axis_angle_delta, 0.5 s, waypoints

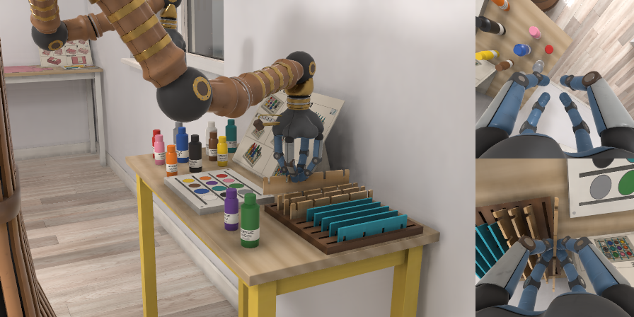R 676 -57 908, 1 -1 -100, 75 66 0, 6, tips 0 -13 178, 13 2 177, 2 13 178, -12 -2 177. L 486 595 1082, -11 -2 -99, -99 6 11, 37, tips 0 28 179, 28 0 179, 0 -28 179, -28 0 179. Base. Camera 20 -1302 1351, 35 90 -27, 93 -36 0

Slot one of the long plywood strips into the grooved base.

right position: -4.7 7.7 1.7; rotation: -0.01 -0.07 -1.00 34.5; gripper: 0.0; thumb: 0.0 1.2 -0.7; index: -1.6 -0.4 -1.0; middle: -0.3 -1.7 -1.0; ring: 1.4 0.5 -0.8
left position: 0.0 0.1 0.0; gripper: 3.7; thumb: 0.0 0.0 0.0; index: 0.0 0.0 0.0; middle: 0.0 0.0 0.0; ring: 0.0 0.0 0.0
base: 0.0 0.0 0.0
